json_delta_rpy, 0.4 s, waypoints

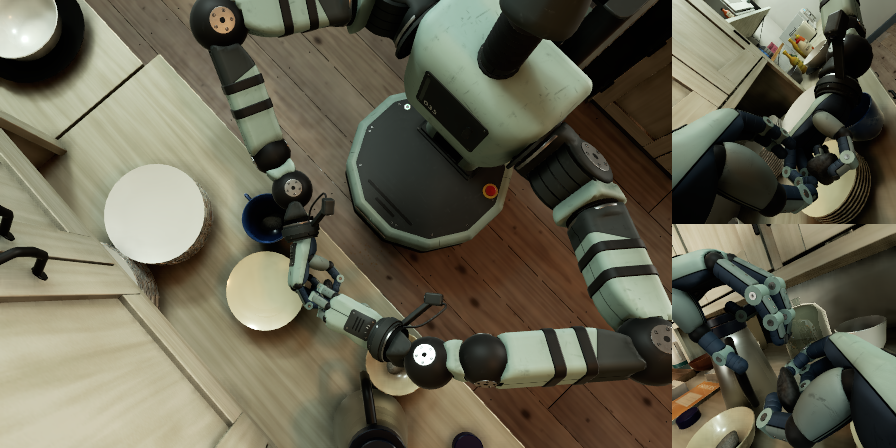R 494 97 145, -9 96 -27, 97 15 19, 7, tips 15 25 91, 15 50 91, 5 38 54, -8 36 48. L 493 99 189, 11 -36 -93, -35 86 -37, 37, tips 12 -14 104, 20 -64 106, 5 -64 106, -8 -34 55. Camera 475 94 1048, -8 -10 -99, -73 68 -1

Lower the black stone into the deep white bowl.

{"right": {"position": {"x": 0.6, "y": 0.3, "z": -0.3}, "grip": 0.00, "thumb": {"thumb_x": -0.7, "thumb_y": 3.8, "thumb_z": -2.0}, "index": {"index_x": 0.5, "index_y": -3.3, "index_z": -1.6}, "middle": {"middle_x": 0.1, "middle_y": -0.2, "middle_z": 1.1}, "ring": {"ring_x": 0.1, "ring_y": -0.8, "ring_z": 0.7}}, "left": {"position": {"x": 5.0, "y": -14.3, "z": -29.4}, "rotation": {"roll": -3.0, "pitch": 1.7, "yaw": -2.0}, "grip": 0.41, "thumb": {"thumb_x": 0.0, "thumb_y": -1.6, "thumb_z": 0.0}, "index": {"index_x": 0.0, "index_y": 2.9, "index_z": -0.5}, "middle": {"middle_x": 0.0, "middle_y": 2.3, "middle_z": -0.5}, "ring": {"ring_x": 0.0, "ring_y": 0.0, "ring_z": 0.1}}}
